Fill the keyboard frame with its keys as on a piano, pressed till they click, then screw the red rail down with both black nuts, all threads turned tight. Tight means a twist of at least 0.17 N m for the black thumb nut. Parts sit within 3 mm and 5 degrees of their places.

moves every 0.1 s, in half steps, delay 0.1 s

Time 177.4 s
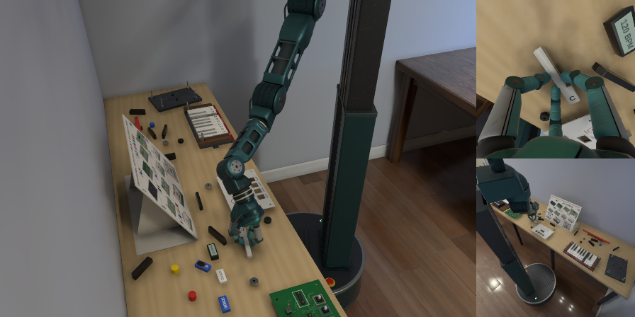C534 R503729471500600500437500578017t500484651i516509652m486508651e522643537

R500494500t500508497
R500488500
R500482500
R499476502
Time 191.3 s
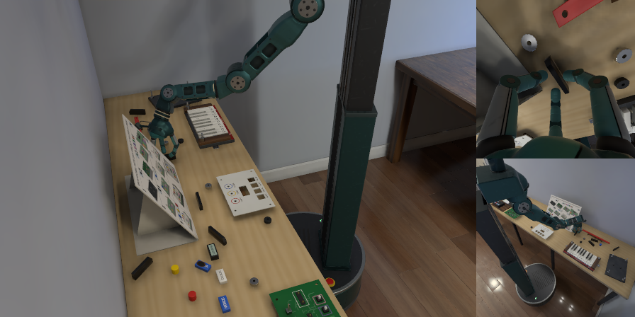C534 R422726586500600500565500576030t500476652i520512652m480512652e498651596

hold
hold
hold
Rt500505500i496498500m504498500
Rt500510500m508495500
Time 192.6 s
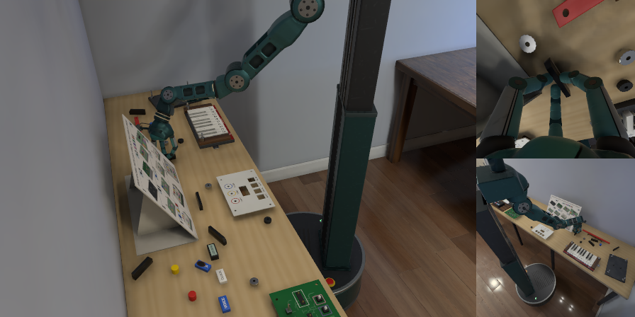C534 R422727586500600500565500576011t500487651i514508652m489506651e497650596

R500498500
R500486500
R500472500
R499452502500502500500
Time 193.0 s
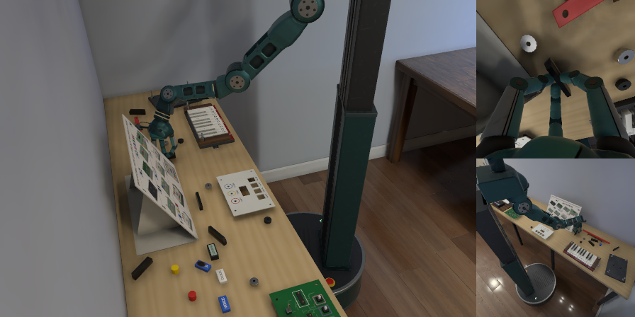C534 R422725585500600500565500576010t500488651i515508652m491505650e497651596

R499436504500500500500
R501424513501494502500
R505424526505482504500
R515436544505458497500
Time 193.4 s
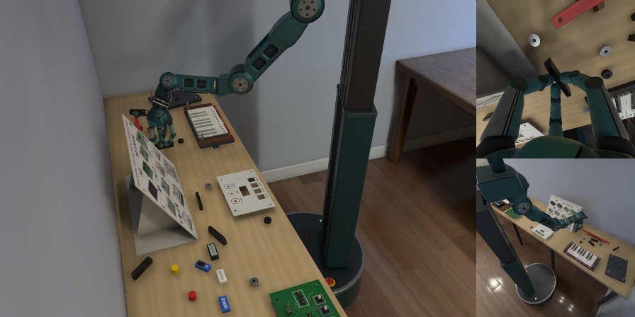C534 R423711587498600501562501578009t500489651i515508652m491505650e500653596

R523450554505436489500
R527462559504424493500
R527474561502420501500
R526490563505422514500
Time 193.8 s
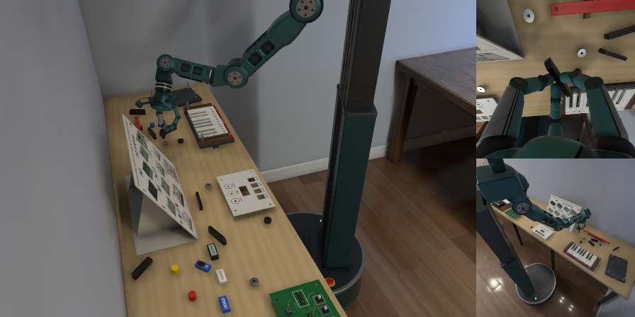C534 R428701599499600504521496598009t500489651i515508652m491505650e497649602

R528504564510426525500
R530518564521436537500
R528522564530442543500
R527522559539444540500
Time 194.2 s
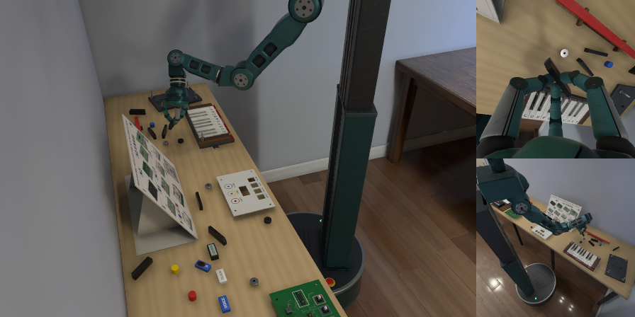C534 R433703613474596510472483595009t500489651i515508652m491505650e503654607

R524516554545442533500
R520512549546438523500
R519508545546436513500
R516506540546434504500
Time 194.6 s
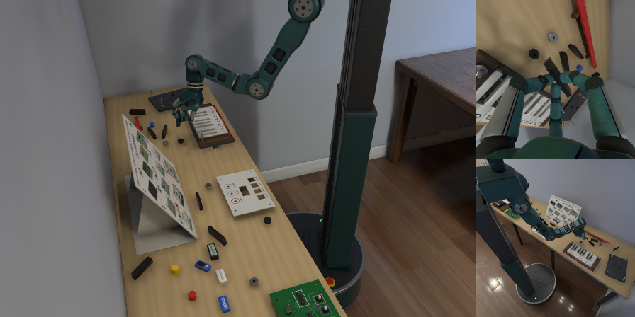C534 R437705625447583520444448565009t500489651i515508652m491505650e518663605

R515504537544432498500
R513502537542432491500
R510502538542432483500
R507502543539434471500
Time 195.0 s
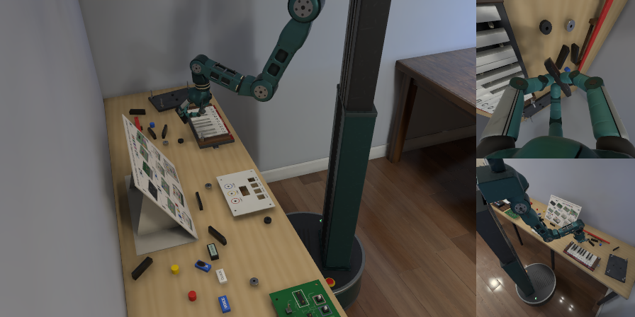C534 R440706633440578517422438511009t500489651i515508652m491505650e522665604

R504502547531438463500
R505504549522440452500
R510508548513444445500
R520512547504446441500
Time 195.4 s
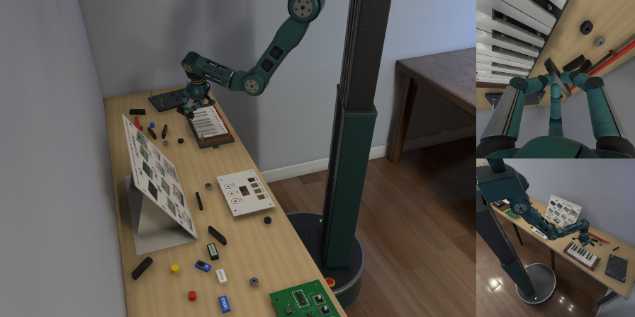C534 R442707643459591509414465462009t500489651i515508652m491505650e514661608

R530518543497450443500
R536526537494454453500
R534532528495460465500
R526534520497474481500
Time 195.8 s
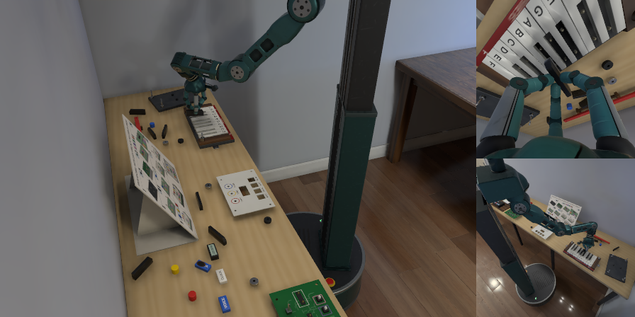C534 R449713651494600498426494433009t500489651i515508652m491505650e501650615

R516530511498486491500
R509520505
hold
R500502500502500501500
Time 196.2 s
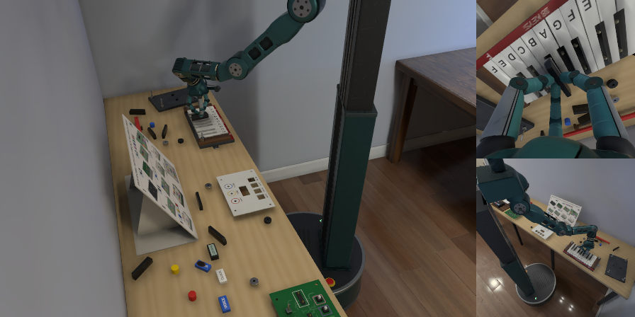C534 R453718654501600497433498426009t500489651i515508652m491505650e500648617

R500500500
hold
hold
R502502501499502504500
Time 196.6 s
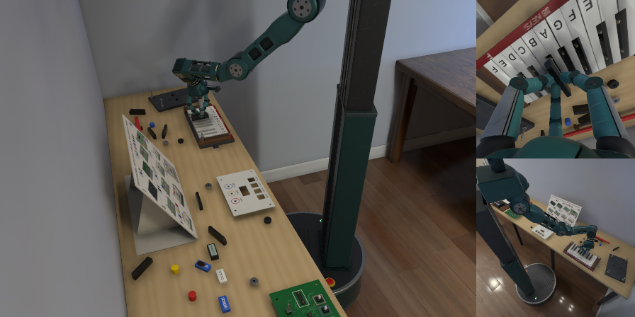C534 R453718654501600497433499426009t500489651i515508652m491505650e500649616

R502504501498502506500
R502508501
R500508500
R500508500
